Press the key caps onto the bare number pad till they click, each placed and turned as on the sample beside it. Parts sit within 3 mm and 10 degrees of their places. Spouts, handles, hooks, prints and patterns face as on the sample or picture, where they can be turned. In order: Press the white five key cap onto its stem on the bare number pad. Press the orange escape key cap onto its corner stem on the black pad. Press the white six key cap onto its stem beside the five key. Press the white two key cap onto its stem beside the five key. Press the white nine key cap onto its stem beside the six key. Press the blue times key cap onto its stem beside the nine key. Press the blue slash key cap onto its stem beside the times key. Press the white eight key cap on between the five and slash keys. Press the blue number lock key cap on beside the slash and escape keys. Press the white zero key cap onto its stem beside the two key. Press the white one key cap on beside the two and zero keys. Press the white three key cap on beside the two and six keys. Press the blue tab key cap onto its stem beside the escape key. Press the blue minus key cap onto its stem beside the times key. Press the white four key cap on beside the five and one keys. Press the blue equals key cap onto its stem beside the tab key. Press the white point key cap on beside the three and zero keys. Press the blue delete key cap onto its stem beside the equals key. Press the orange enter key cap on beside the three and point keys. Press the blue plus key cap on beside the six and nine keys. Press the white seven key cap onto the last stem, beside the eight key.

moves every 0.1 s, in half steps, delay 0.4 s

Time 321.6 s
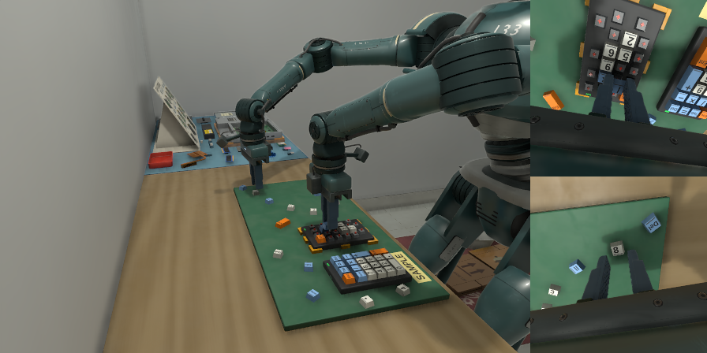C522 R489602493505600502466500594025e537516537 L530598426505600501525500403016e561513365

R500516500 L500510500
R500520500 L500512500
R500520500 L500512500
R500514500 L500510500
R498508500
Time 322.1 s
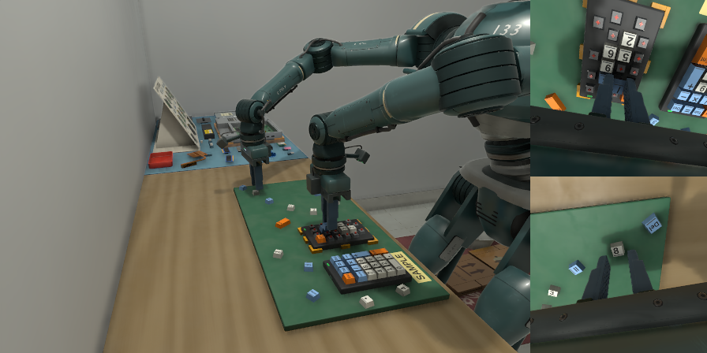C522 R489603493505600502466500594025e537516537 L529598426505600501523500403016e561513365

hold
hold
R502500500500500500487 L500500500500502500510
L500500500500502500504
R500500500
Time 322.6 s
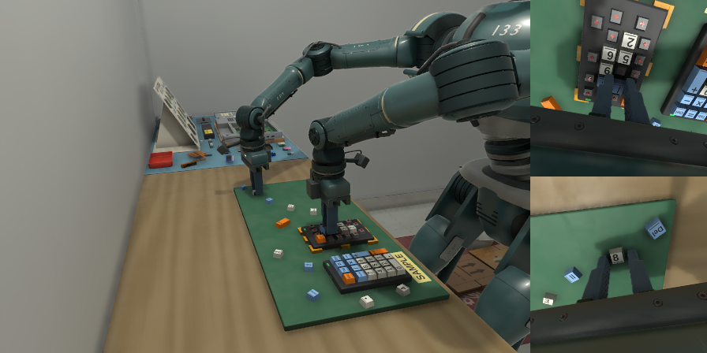C522 R489607493506600502466500594025e537519536 L529601426505600501523500403016e561515366

hold
hold
R500494500500500500495 L498498498498500502500
R500488500 L496496498498500504500
R500482500 L494496498498500506500
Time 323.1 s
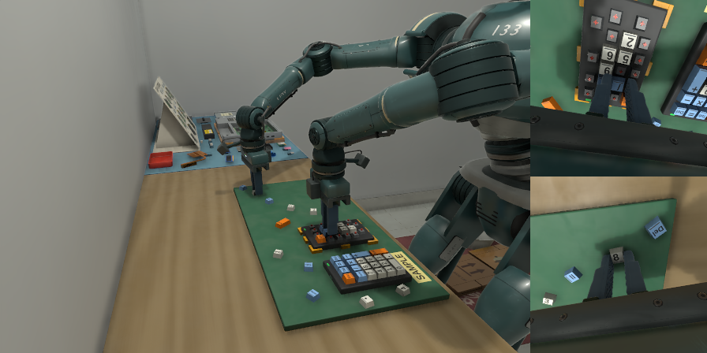C522 R489607493505600502466500594016e537519536 L529601426505600501522500402020e561515366

R500480500 L494498498498500506487
R500482500
R500484500 L498500500500500502500
R500486500e498486498 L498504500
R500490500 L500508500
R500494500 L500512500
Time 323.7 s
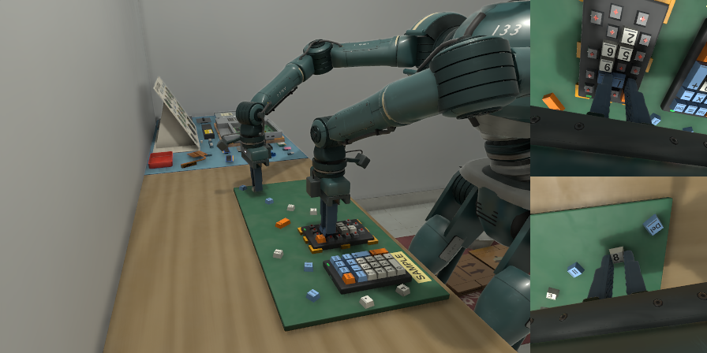C522 R489603493505600502466500594016e537517537 L528600425501600499522499402014e561514366

L500512500
L500512500
hold
hold
hold
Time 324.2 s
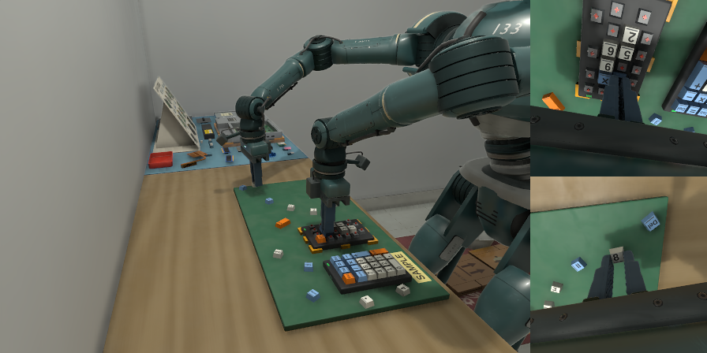C522 R489600493505600502466500594016e537514537 L528601425500600499522499402003e561514366

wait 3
R502492494 L500504498500498500500
R509484483500502500500 L498494492500498500522
R520480469 L493484478500494500500
R532482454500502500500 L488476463500488502500
R543490438 L483484443498480502500
R552498425500504498500 L476496423498474502500
R561500411500506498500 L469502404498470502500
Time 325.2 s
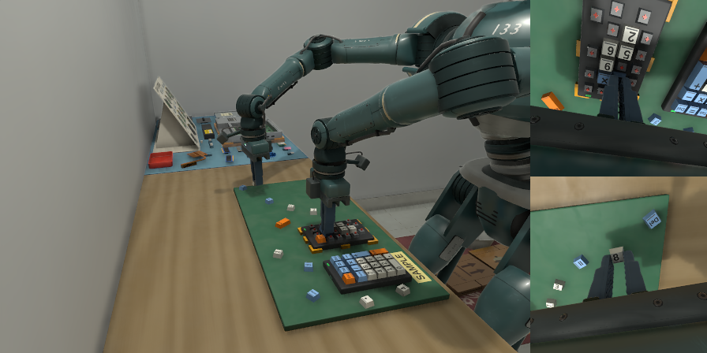C522 R490599492505600502466500594016e537514537 L528601425500600499523499403008e561514366

R569500400500506500500 L464502390498464502500e529496446
R572500396500504500500 L464506390498464504500e527498452
R570500396498506500500 L466510398498468504500e526500461
R570504396498506500500 L473514413498472502500
R571506400500506500500e484506419 L478516433500478502500
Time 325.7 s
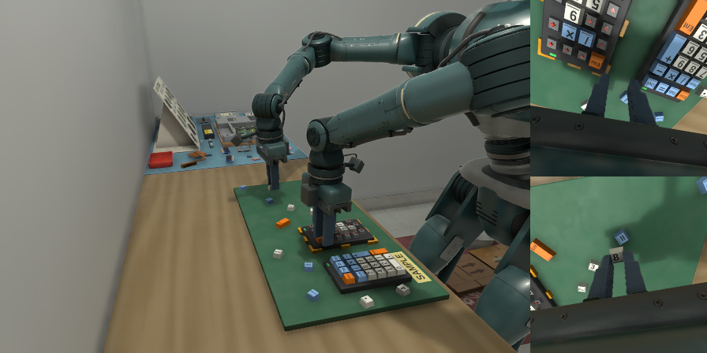C522 R502596474506600502469500595016e535512532 L523598407498600498541499409025e566511355

R565504406e490502418 L484512457500486502500
R558508417500504500500e494506424 L493508474498492502500
R544510433 L497504490
R533506448498504498500 L498500496
R524504467 L500500500500500500500
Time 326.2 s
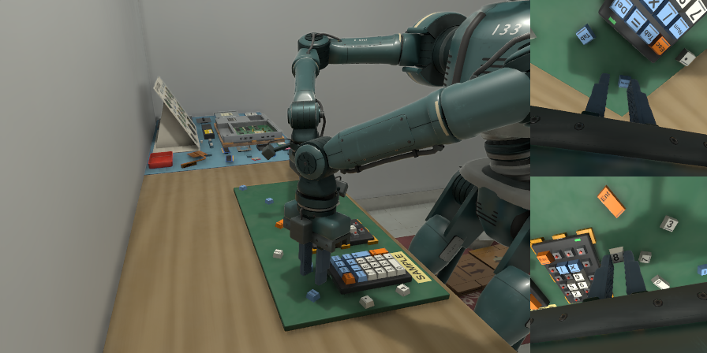C522 R521596446505600502474500597016e530512513 L515600382497600497565500424025e572512345

R515502479 L500500500
hold
hold
hold
R502506500 L500508500
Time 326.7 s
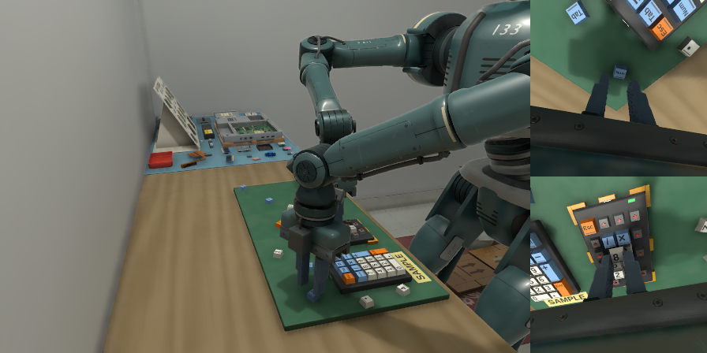C522 R533598429506600501477500597016e530514497 L514602378496600496568500427025e573513344

R502512498 L500516500
R500514498 L500520500
R500510498500498500500 L500520500
R500508500 L502516500
L500508500
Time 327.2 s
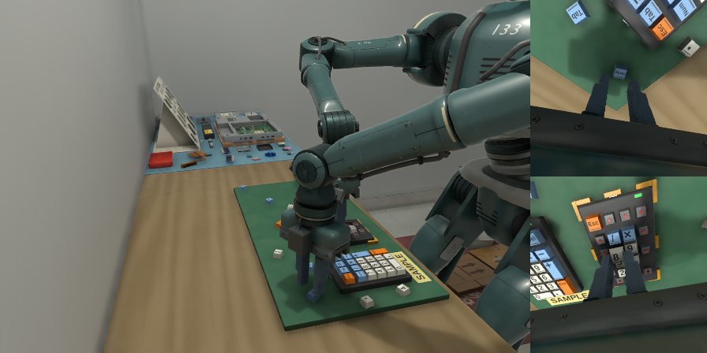C522 R534599428506600501477500597016e530515496 L514602378496600496568500427025e573513344

R500502500 L500502500
hold
R500502500500500500510 L500500500500500500487
R500502500500500500504
hold
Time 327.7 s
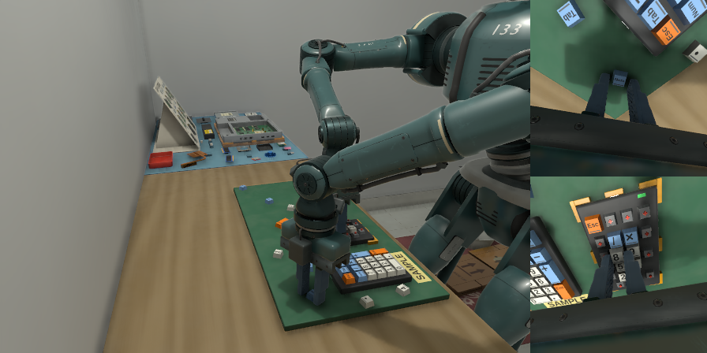C522 R534601427506600501476500597016e530516496 L514606378496600496568500427025e572516345

hold
hold
R498500500500500502500 L500494500500500500495
R494498500498500506500 L500488500
R492496498498500508500 L500484500
R494496498498500506487 L500482500
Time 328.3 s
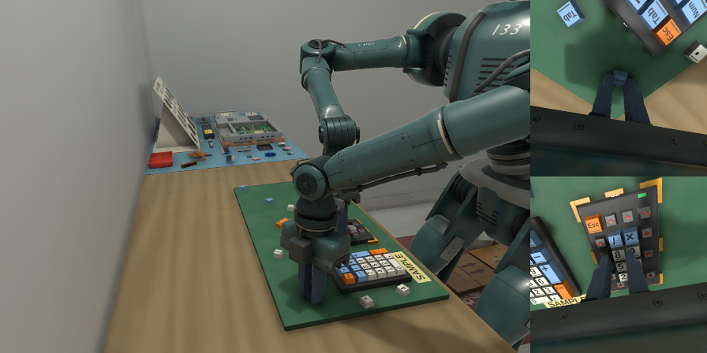C522 R534601427506600501476500597019e530516495 L514606378496600496568500427016e572516345

L500482500
R498502500500500502500 L500482500
R498506500 L500486500
R500508500 L500490500
R502510500 L500494500
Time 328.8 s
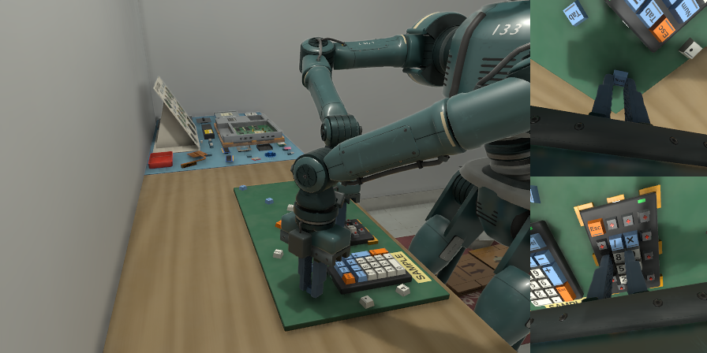C522 R533600427501600500476500597013e530515495 L514603378496600496568500427016e573514344

R502514500
R500514500
hold
hold
R500512500
